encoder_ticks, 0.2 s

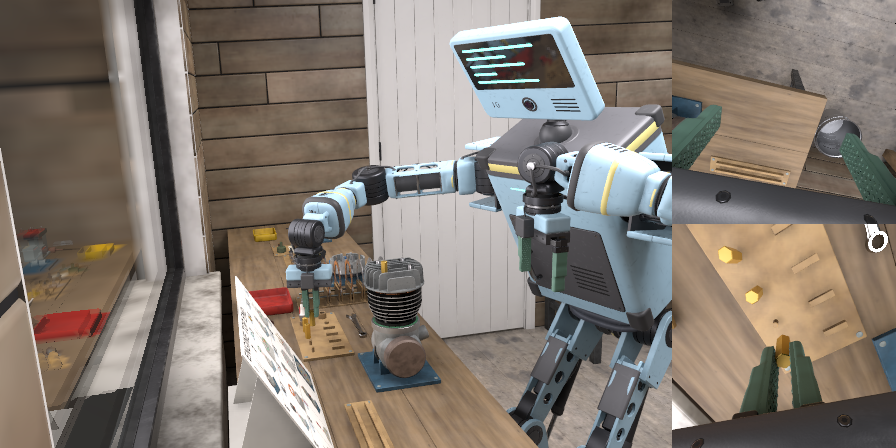R joints 112 49 -99 78 89 -77 -25, 580 -363 101, 0 0 -100, -81 59 0, 12. L joints 125 51 -79 126 105 -101 57, 389 205 302, 0 -1 -100, 34 94 -1, 110. Torso joints 402. Base. Camera 1253 959 672, -49 -84 -23, -86 51 -6
3327,2603,919,2934,3065,1171,1768,12,3474,2629,1153,3480,3245,904,2698,110,402,0,0,2048

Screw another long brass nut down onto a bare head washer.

3390,2619,922,3011,3087,1115,1534,0,3476,2629,1155,3479,3247,903,2698,110,401,0,0,2048
